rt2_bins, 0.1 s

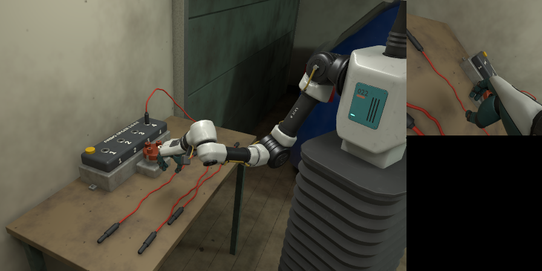R 438 -427 943, -13 -26 -96, 62 -77 12, 29, tips 15 24 125, 23 69 125, 6 69 126, -10 40 66, -21 39 59. Base. Camera 874 400 1567, -50 -73 -47, -83 56 3

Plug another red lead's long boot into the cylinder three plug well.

0 130 140 122 139 120 123 177 128 128 128 128 128 128 128 128 128 128 128 128 128 128 128 128 128 128
